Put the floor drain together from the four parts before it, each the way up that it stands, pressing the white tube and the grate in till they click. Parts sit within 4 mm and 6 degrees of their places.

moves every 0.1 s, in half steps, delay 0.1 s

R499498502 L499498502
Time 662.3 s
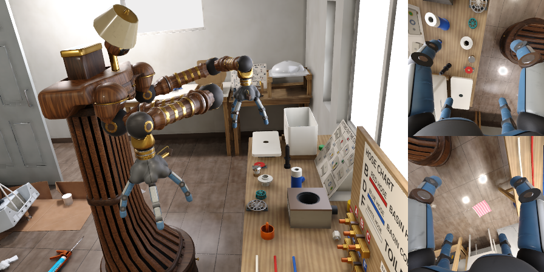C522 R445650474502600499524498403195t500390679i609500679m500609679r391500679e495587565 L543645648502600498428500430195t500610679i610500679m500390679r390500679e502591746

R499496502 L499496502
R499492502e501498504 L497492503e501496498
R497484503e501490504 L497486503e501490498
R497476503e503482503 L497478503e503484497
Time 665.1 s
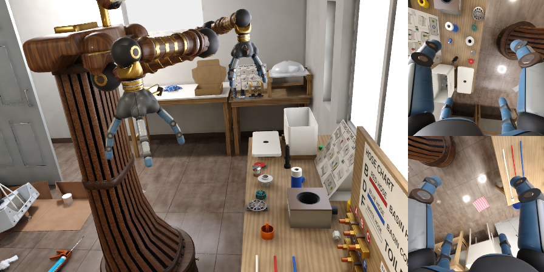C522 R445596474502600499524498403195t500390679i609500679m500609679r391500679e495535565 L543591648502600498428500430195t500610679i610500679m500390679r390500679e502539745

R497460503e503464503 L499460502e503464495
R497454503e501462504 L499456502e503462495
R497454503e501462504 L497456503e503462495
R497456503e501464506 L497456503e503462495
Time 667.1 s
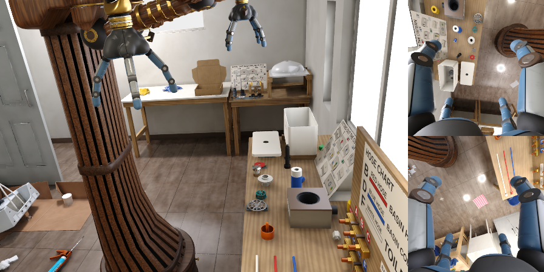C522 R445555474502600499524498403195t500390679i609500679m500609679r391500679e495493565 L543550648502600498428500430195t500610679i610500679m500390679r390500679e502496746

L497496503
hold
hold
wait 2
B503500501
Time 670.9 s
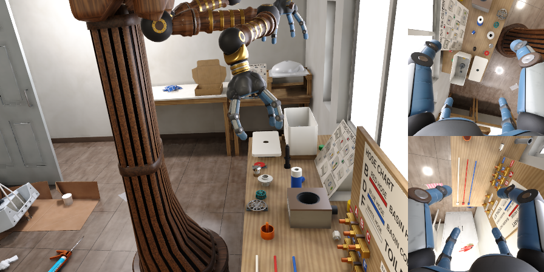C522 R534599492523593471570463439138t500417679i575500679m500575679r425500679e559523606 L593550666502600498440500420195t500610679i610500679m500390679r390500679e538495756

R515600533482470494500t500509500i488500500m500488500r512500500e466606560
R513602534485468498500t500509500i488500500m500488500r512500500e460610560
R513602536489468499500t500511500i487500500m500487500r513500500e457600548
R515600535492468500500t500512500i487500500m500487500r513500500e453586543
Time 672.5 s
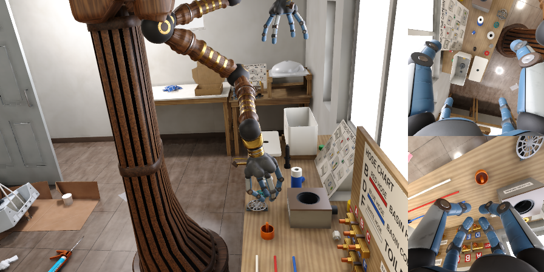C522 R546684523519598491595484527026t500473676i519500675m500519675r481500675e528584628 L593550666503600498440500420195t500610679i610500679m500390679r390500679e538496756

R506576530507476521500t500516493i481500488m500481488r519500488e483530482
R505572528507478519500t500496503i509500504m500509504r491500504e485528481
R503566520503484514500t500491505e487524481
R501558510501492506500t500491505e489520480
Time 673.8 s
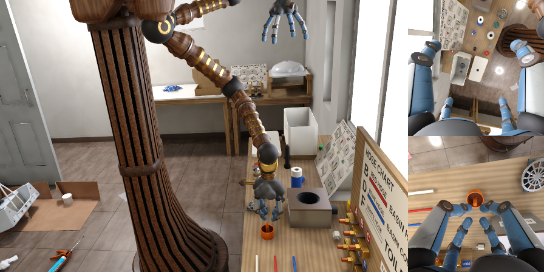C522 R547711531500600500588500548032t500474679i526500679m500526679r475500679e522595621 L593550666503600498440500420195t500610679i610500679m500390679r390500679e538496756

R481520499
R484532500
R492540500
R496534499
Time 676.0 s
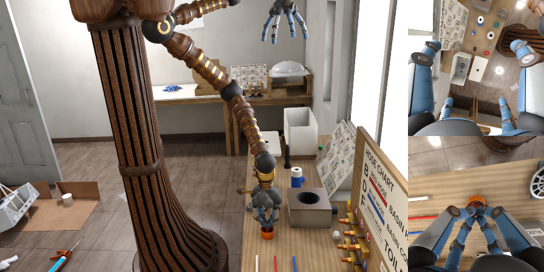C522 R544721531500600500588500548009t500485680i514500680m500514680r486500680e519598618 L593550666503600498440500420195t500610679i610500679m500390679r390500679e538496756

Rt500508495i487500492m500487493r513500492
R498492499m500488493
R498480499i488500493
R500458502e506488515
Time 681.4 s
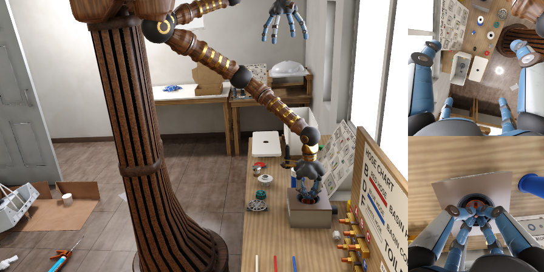C522 R595710559500600500588500548007t500486679i513500679m500513679r487500679e532584621 L593550666503600498440500420195t500610679i610500679m500390679r390500679e538495756

R498518499
R498506499
hold
hold
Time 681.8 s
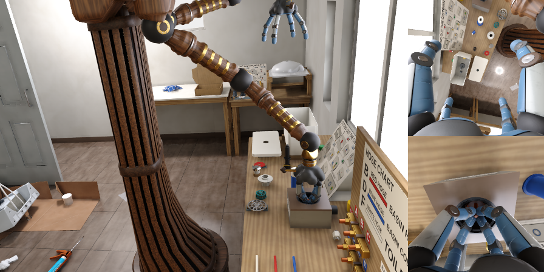C522 R595715558500600500588500548007t500486679i513500679m500513679r487500679e531586617 L593550666503600498440500420195t500610679i610500679m500390679r390500679e538495756

Rt500506497i490499495m500492496r509500495
Rt500502499i497500499m500497499r503500499
Rt500499500i501500500m500501500r499500500
Rt500499500i501500500r499500500
Rt500498499i502500499m500502499r498500499
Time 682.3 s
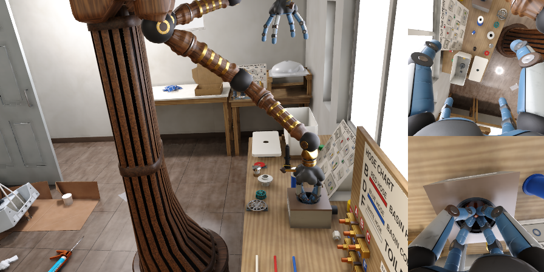C522 R595715558500600500588500548009t500485679i514500680m500514679r486500680e531586618 L593550666503600498440500420195t500610679i610500679m500390679r390500679e538495756

Rt500498499i502500499m500502499r498500499
Rt500497500i503500500m500503500r497500500
Rt500499500i503500500
hold
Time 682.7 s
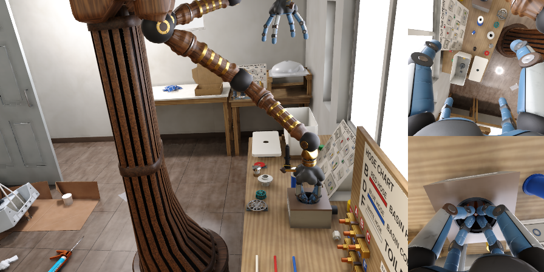C522 R595715558500600500588500548014t500482678i517500679m500516678r484500679e531586618 L593550666503600498440500420195t500610679i610500679m500390679r390500679e538495756

Rm500501500r498500500
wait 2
R498486500i502500501m500502500r497500501
R498470500
R496442501i501500500
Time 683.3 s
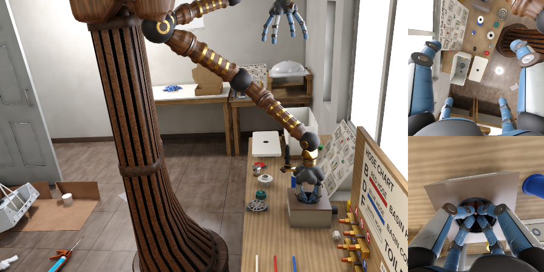C522 R595714558500600500588500548016t500482678i518500679m500518678r482500678e531586618 L593550666503600498440500420195t500610679i610500679m500390679r390500679e538495756

R492422508500498498500r500500501
R475418525499496490500i499500499r501500500e483472577
R459426542499494482500t500497501i502500500m500503501r498500500e457480596
R445452558499492473500t500491500i508500500m500508500r492500499e435490601
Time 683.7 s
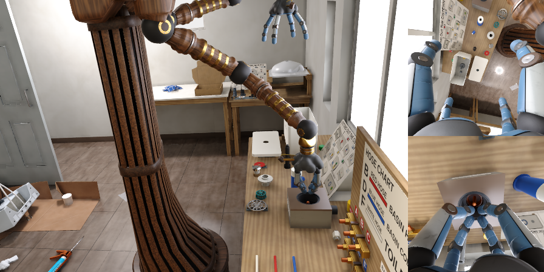C522 R593700561505600500587496550017t500482678i519500679m500519678r481500679e530579631 L593550666502600498440500420195t500610679i610500679m500390679r390500679e538496756

R433482567500490469500t500486500i514500500m500513500r486500500e413508595
R427506570500488467500t500485500i515500500m500515500r485500500
R430518574500488467500
R435524577500488475500
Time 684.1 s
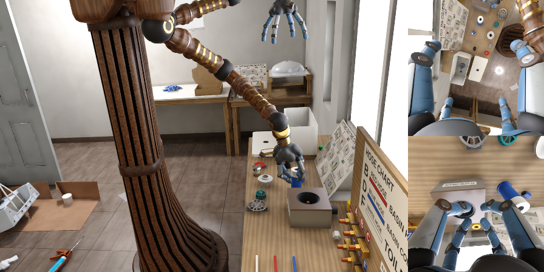C522 R581694575527596501580477556043t500468679i530500678m500530678r469500678e510580653 L593550666502600498440500420195t500610679i610500679m500390679r390500679e538496756

R440526581498486484500e399516549
R450526587499486494500e418502542
R458526592497488505500e446484539
R467524595498488515500
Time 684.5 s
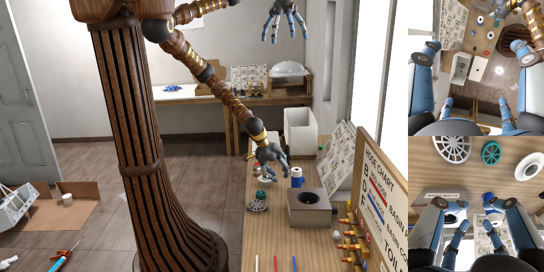C522 R569699593539592503570468564053t500464679i536500678m500536679r464500679e488583665 L593550666502600498440500420195t500610679i610500679m500390679r390500679e538496756

R476522597496486526500
R483522595496488532500
R489522592494490534500e552446511
R493524584494490534500e543468499
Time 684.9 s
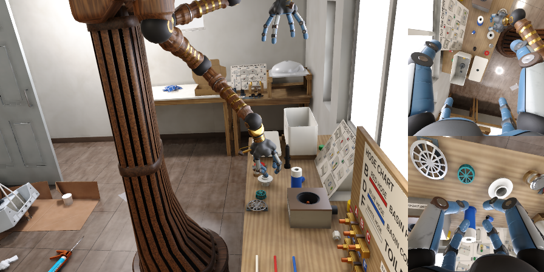C522 R562705615524597503568481571053t500464679i536500678m500537679r464500679e487573672 L593550666503600498440500420195t500610679i610500679m500390679r390500679e538496756

R494524574495490530500e520498491
R493530551497492521500e510520483
R492540527499496513500
R497534511
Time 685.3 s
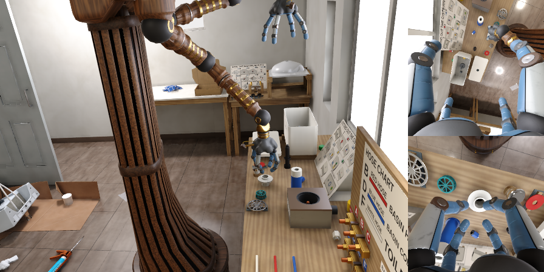C522 R560711632503600500565498576053t500464679i536500678m500537679r464500679e491571672 L593550666503600498440500420195t500610679i610500679m500390679r390500679e538496756

R498520500500500502500
R498508499
hold
hold
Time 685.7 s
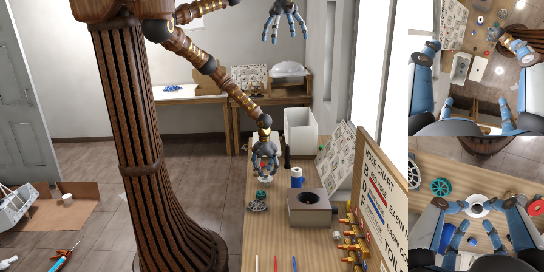C522 R560717633500600500564500576053t500464679i536500678m500537679r464500679e493574669 L593550666503600498440500420195t500610679i610500679m500390679r390500679e538496756

hold
R498506500
R497516503
R496526501
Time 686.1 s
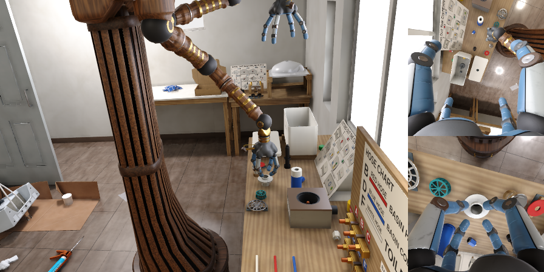C522 R560718634500600500564500576053t500464679i536500678m500537679r464500679e493574669 L593550666503600498440500420195t500610679i610500679m500390679r390500679e538496756

R498530499e493536479
R498524499e482540480
R498516499e485530483
hold
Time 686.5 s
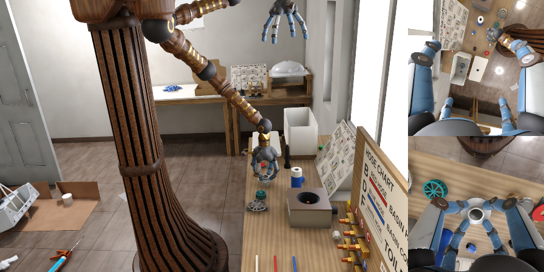C522 R559724634499600500564501576053t500464679i536500678m500537679r464500679e491581666 L593550666502600498440500420195t500610679i610500679m500390679r390500679e538496756

hold
hold
hold
Rt500503500i498500500m500498500r502500500
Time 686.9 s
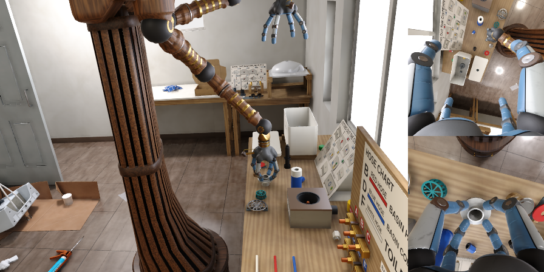C522 R559724634500600500564500576053t500463679i536500678m500536679r464500679e490582665 L593550666503600498440500420195t500610679i610500679m500390679r390500679e538496756

Rt500505500i496500500m500496500r504500500
hold
Rt500505500i496500500m500496500r504500500
Rt500505500i496500500m500496500r504500500
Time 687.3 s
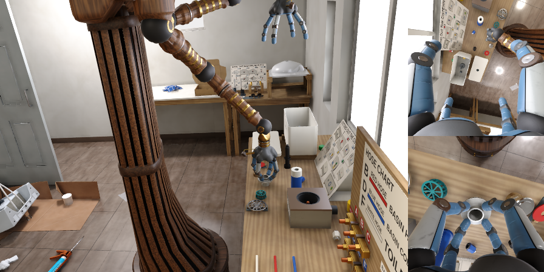C522 R559724634500600500564500576046t500468679i532500678m500533679r468500679e490582665 L593550666503600498440500420195t500610679i610500679m500390679r390500679e538496756

Rt500505500i496500500m500495500r504500500
Rt500506500i496500500m500495500r505500500
Rt500501500i496500500m500495500r501500500
Rt500502499i500501500m500499500
Rt500505497i496500497m500495497r506500497
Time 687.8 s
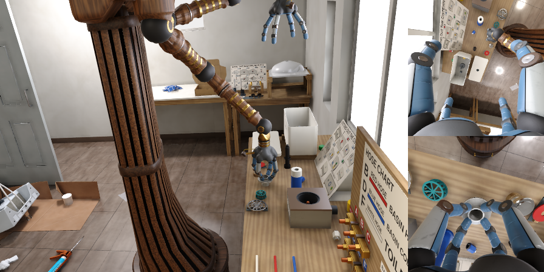C522 R559724634500600500564500576038t500471680i528500679m500529679r471499679e490582665 L593550666503600498440500420195t500610679i610500679m500390679r390500679e538496756

R498502499t500508496i491500495m500491495r511501495
Rt500510496i488500495m500488495r513501495
R498498499i489500496r512500495
R498488499
R500472498t500508496
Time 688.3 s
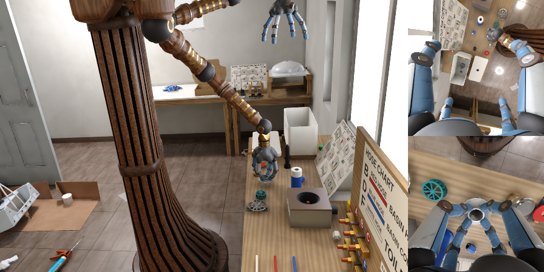C522 R559724634500600500564500576035t500473679i527500678m500528679r472500679e490582665 L593550666502600498440500420195t500610679i610500679m500390679r390500679e538496756

R502446491
R504424483
R512416466e509464520
R521418447
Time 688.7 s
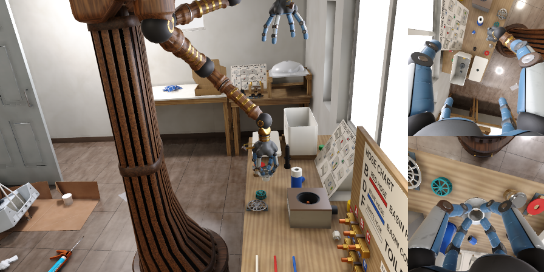C522 R560713632500600500564500576035t500473679i527500678m500528679r472500679e489575670 L593550666502600498440500420195t500610679i610500679m500390679r390500679e538496756

R530426430
R536436423
R536446416e551494474
R538450414e552500470
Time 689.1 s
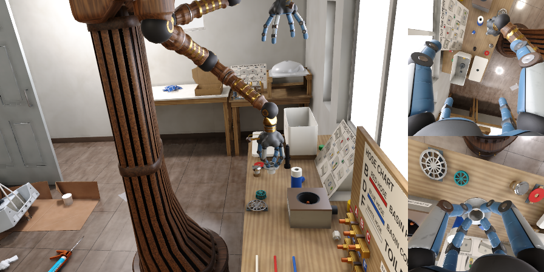C522 R567697619500600500564500576035t500473679i527500678m500528679r472500679e496569671 L593550666503600498440500420195t500610679i610500679m500390679r390500679e538496756

R537458412e558502462
R539466409e563504455
R540472407i489500495m499488494e565508446
R541482405e565512440
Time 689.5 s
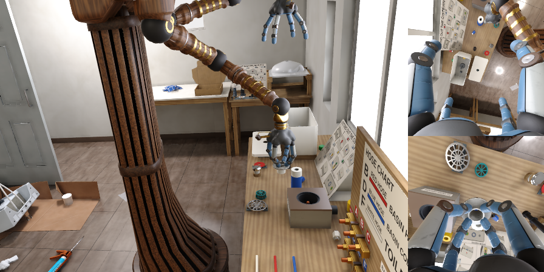C522 R576688600500600500564500577035t500473679i527500678m500528679r472500679e508569663 L593550666503600498440500420195t500610679i610500679m500390679r390500679e538495756

R541492403e563516432
R541500403
R541508405
R540518407
